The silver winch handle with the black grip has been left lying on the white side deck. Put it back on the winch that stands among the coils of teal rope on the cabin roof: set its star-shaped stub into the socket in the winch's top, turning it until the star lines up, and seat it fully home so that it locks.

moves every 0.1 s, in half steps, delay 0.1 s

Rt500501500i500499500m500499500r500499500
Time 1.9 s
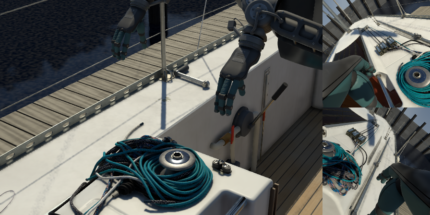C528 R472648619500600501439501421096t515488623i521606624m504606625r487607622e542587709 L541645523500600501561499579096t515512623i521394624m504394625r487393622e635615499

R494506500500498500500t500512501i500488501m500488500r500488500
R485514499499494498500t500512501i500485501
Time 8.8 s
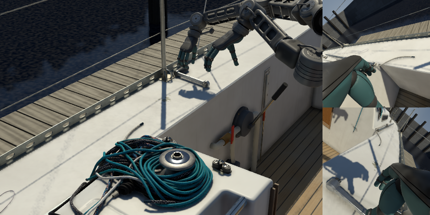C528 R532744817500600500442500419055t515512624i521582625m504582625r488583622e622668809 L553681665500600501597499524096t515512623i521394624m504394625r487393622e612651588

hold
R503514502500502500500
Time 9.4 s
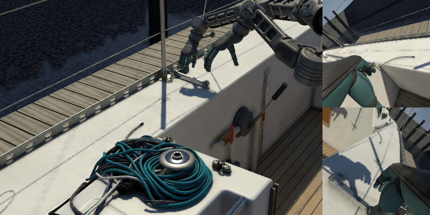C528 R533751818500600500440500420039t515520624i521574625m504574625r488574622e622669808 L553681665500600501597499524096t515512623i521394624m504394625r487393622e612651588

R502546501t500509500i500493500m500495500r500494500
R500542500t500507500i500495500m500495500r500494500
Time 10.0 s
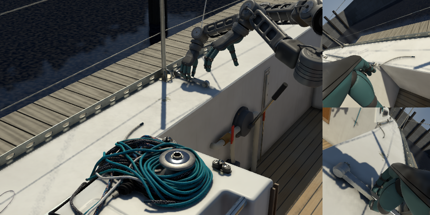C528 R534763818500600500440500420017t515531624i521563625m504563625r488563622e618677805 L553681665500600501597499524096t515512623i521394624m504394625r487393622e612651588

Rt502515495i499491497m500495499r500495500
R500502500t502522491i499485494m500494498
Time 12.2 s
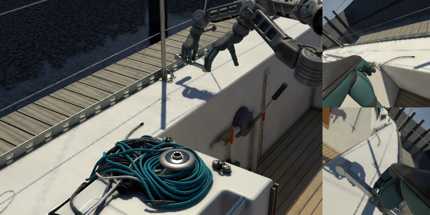C528 R534741818500600500440500420006t517537623i521560625m503558624r488556621e625665811 L553681665501600501597499524096t515512623i521394624m504394625r487393622e612651588

hold
Rt504544470r500497499
hold
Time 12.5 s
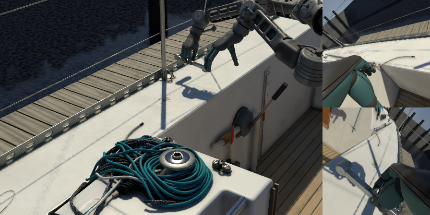C528 R534741818500600500440500420006t517537623i521560625m503558624r488556621e625665811 L553681665500600501597499524096t515512623i521394624m504394625r487393622e612651588

R497498501
hold
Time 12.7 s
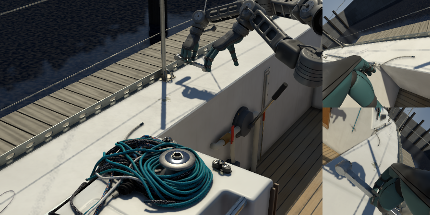C528 R534741818500600500440500420006t516537623i521560625m503558624r488556621e625665811 L553681665500600501597499524096t515512623i521394624m504394625r487393622e612651588

hold
hold
R500492490498502496500 L496496499
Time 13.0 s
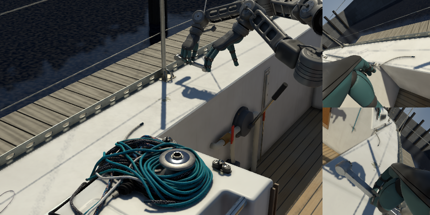C528 R534741818500600500440500420006t516537623i521560625m503558624r488556621e625665811 L553681665500600501597499524096t515512623i521394624m504394625r487393622e612651588

R500486476495506494500 L492494497501502503500
R499474451489510488500t504543471i498469483r500495498 L487488494501504506500
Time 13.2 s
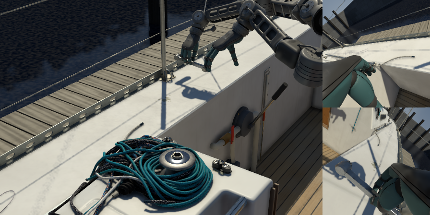C528 R534741818500600500439500420006t516537623i521560625m503558624r488556621e625665811 L553681665501600501597499524096t515512623i521394624m504394625r487393622e612651588

R502464429485512480500 L484482492501504506500
R502454407480516472500 L480476491503504507500
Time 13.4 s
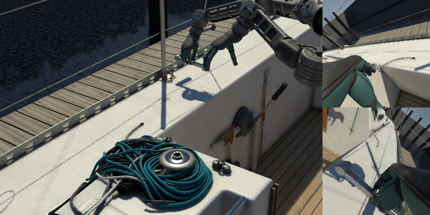C528 R534740814503600497437499422006t516537623i521560625m503558624r488556621e626664811 L552680664499600501597501523096t515512623i521394624m504394625r487393622e613651587

R500450396478518468500 L475474490502506508500
R501450392476518467500 L473474489502508508500
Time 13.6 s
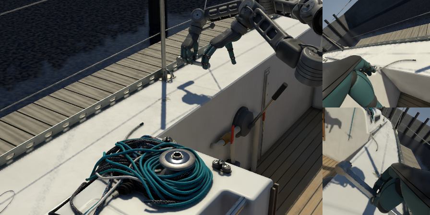C528 R535734803514598488432501427006t516537623i521560625m503558624r487556621e626663811 L549677663497600502598503522096t515512623i521394624m504394625r487393622e613650587

R498450390478518465500 L475474488502508508500
R498450390480518462500 L473474486502508508500
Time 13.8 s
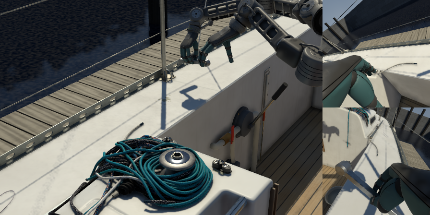C528 R535729791524595479428503431006t516537623i521560625m503558624r487556621e625663811 L546675662494600502598506519096t515512623i521394624m504394625r487393622e613650586

R495450390483518462500e473508486 L474476485500508510500
R492452391485518461500e466508482 L474476485500508510500
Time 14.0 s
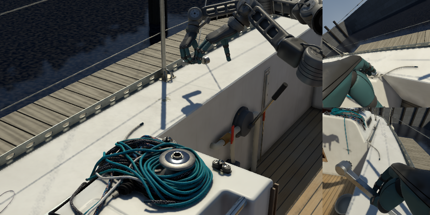C528 R535724779534589470424508436006t516537623i521560625m503558624r487556621e623664810 L544672661491600503598508516096t515512623i521394624m504394625r487393622e614649585

R490452390488518461500e460510477 L476476486502508508500
R489454388489518459500e456512472 L475476483502508508500
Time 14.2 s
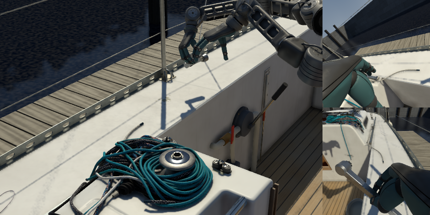C528 R535719768544582463421515440006t516537623i521560625m503558624r487556621e620665808 L541670659487599503598512513096t515512623i521394624m504394625r487393622e615649583

R487454387489520459500 L474476482502510508500
R486454389492520458500 L474478482500510507500
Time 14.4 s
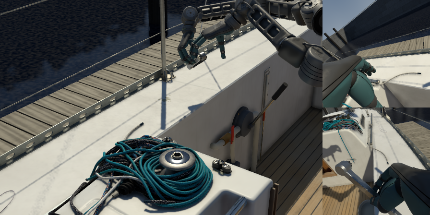C528 R534714756553574457421525445006t516537623i521560625m503558624r487556621e615666806 L538667658485599504598515510096t515512623i521394624m504394625r487393622e615648582

R485454391496520456500 L475478483500510507500
R482454391499520456500 L476478481500508507500
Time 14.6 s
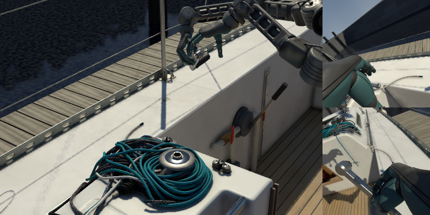C528 R533709743559564451421535449006t516537622i521560625m503558624r487556621e610667802 L535665656482598505598517507096t515512623i521394624m504394625r487393622e616648581

R482456388501522455500 L473478479500508507500
R482456388503524453500e443496445 L473480479501508506500
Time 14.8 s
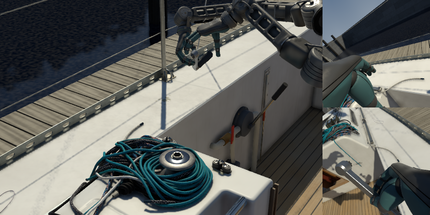C528 R532704732565554446424547455006t516537622i521560625m503558624r487556621e605669797 L533662654480598506598520504096t515512623i521394624m504394625r487393622e616648580

R482456388504524455500e444492440 L475482480501508506500
R480454390507524454500t503543472m502485492e447492435 L474482482503506507500
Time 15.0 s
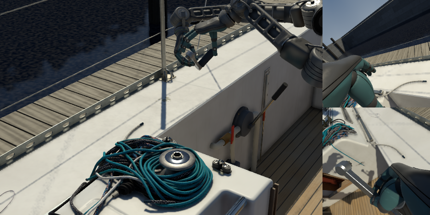C528 R530700720568543441429559461006t516537622i521560625m503558624r487556621e599669791 L530660652478597506598522501096t515512623i521394624m504394625r487393622e617648579

R483456389508526452500e450490432 L474480482503506507500
R483454389508526452500e453484430 L473480479501506506500
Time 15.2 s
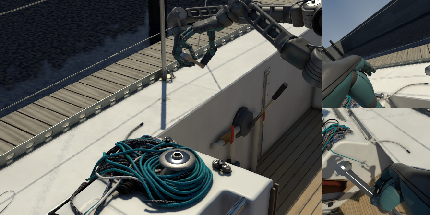C528 R528695708569533436437571469006t516537622i521560625m505558624r487556621e593668784 L527658650476597508597524499096t515512623i521394624m504394625r487393622e617648579

R486452389510526453500i498469483m498486493e456480426 L473480479500506507500
R488452390513528453500e461480425 L472484481501506506500
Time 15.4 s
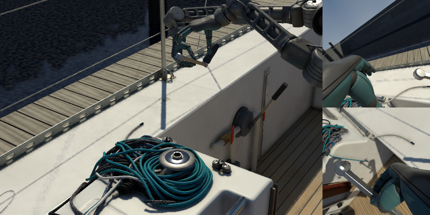C528 R526690696568523430448582476007t516537623i521560625m507559624r487557621e588666777 L524656648475596509597526497096t515512623i521394624m504394625r487393622e617647578

R492450391514528454500e463476422 L472482481503504507500
R494452392513528456500m501485492e471476425 L472482481503504507500
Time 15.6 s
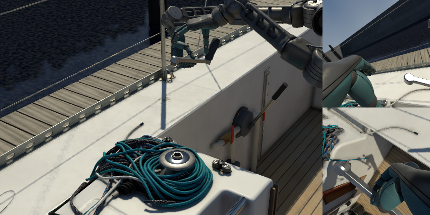C528 R525684684564515425460590484007t515537622i521560625m504559624r487557621e584664769 L521654646473596509596528495096t515512623i521394624m504394625r487393622e617647578

R498452397514528459500e475472427 L474482482501504506500
R500456411512526465500e481474439 L477484484502502504500
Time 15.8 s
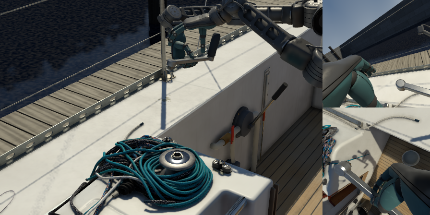C528 R524679673558509419474596492007t515537622i521560625m504559624r487557621e580662761 L518652644471595511595530494096t515512623i521394624m504394625r487393622e617647578

R499464430510520471500e490478450 L482488488502502504500
R501476452506514480500 L488492492
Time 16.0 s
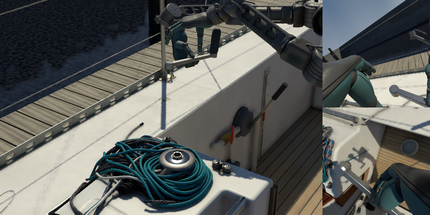C528 R524675663551506414487599499007t515537622i521560625m504559624r487557621e578659754 L516651642469595512595531493096t515512623i521394624m504394625r487393622e617647578

R500486471505510489500 L493496496
R499492487
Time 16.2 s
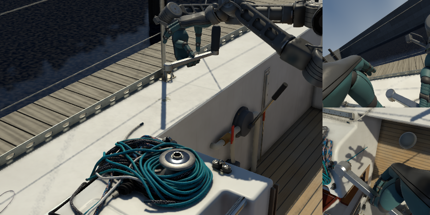C528 R524672657547504412495600502007t515537622i521560625m504559624r487557621e577657750 L514650641468594512594533492096t515512623i521394624m504394625r487393622e617647578

R499496497501502498500
hold
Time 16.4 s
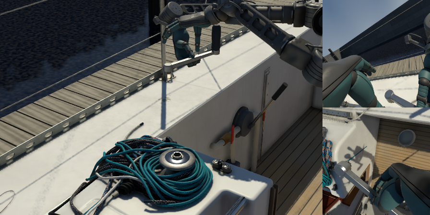C528 R523671655545504411497600503007t515537622i521560625m504559624r487557621e577657749 L514650641468594512594533492096t515512623i521394624m504394625r487393622e617647579

L498500499
R500498500 B501501501
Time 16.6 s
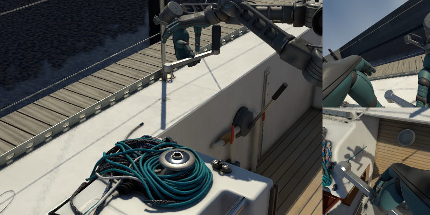C528 R523671655545504411497600504007t515537622i521560625m504559624r487557621e577657749 L514650641468594512594533492096t515512623i521394624m504394625r487393622e617647579

B506504509
B514511523
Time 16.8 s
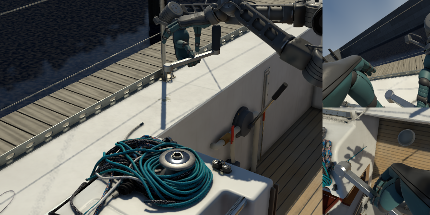C528 R524671655545504411497600504007t515537622i521560625m504559624r487557621e577657749 L514650641468594512594533492096t515512623i521394624m504394625r487393622e617647578

L498498496499500502500 B524519539
L497496490 B534526554
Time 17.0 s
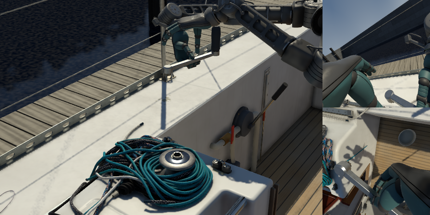C528 R523671650547505412497600504007t515537622i521560625m504559624r487557621e574657744 L513650635468594512594533495096t515512623i521394624m504394625r487393622e618647574

B542530565
B548531571
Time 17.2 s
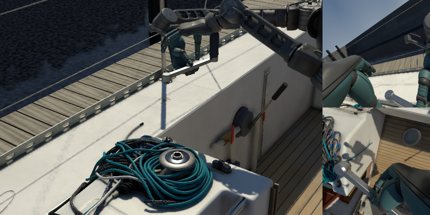C528 R520671631554504416497600503007t515537622i521560625m504559624r487557621e564657729 L512650615467594509594533502096t515512623i521394624m504394625r487393622e621647563

B550529572
B550525570
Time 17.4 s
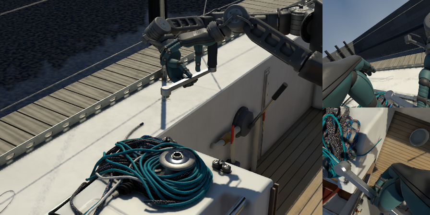C528 R518671611560504420497600503007t515537622i521560625m504559624r487557621e551657708 L511650596466594506594533509096t515512623i521394624m504394625r487393622e625647549

B545520563
R500500503500500500500 B538515553
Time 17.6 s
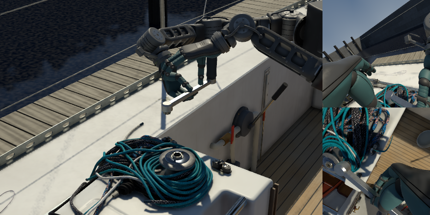C528 R517671580570504429496600502007t515537622i521560625m504559624r487557621e540657686 L512649563466594502592533521096t515512623i521394624m504394625r487393622e630647535

R501500504 B528509539
B516504522
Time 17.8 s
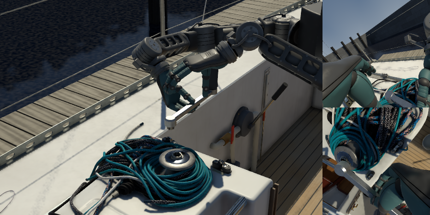C528 R518671560576504435496600502007t515537622i521560625m504559624r487557621e532657668 L514649543465594499590533528096t515512623i521394624m504394625r487393622e634647526

hold
hold
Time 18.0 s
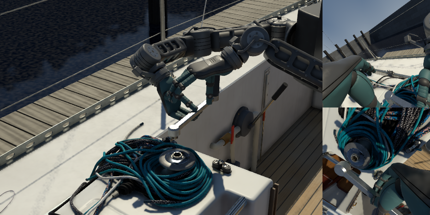C528 R518671551578504438496600502007t515537622i521560625m504559624r487557621e529657660 L515649534466594498589533532096t515512623i521394624m504394625r487393622e636647521

hold
hold
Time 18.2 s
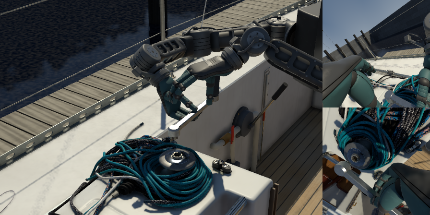C528 R519671553578504438496600502007t515537622i521560625m504559624r487557621e529657660 L516650535466594498589533532096t515512623i521394624m504394625r487393622e636647522

hold
hold
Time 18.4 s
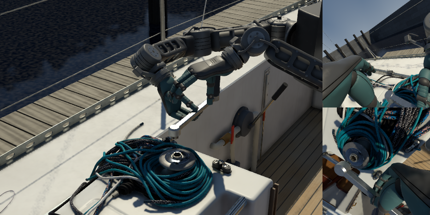C528 R519671553578504438496600502007t515537622i521560625m504559624r487557621e529657660 L516650536466594498589533532096t515512623i521394624m504394625r487393622e636647522

hold
hold
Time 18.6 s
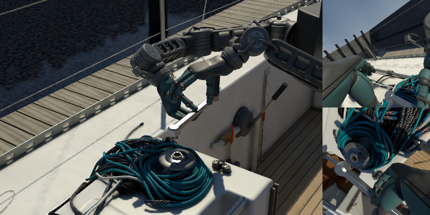C528 R519671553578504438496600502007t515537622i521560625m504559624r487557621e529657660 L516650536466594498589533532096t515512623i521394624m504394625r487393622e636647522

Lt514491502i501494498m500497500
Lt545464498i502482491m500486497r499494498
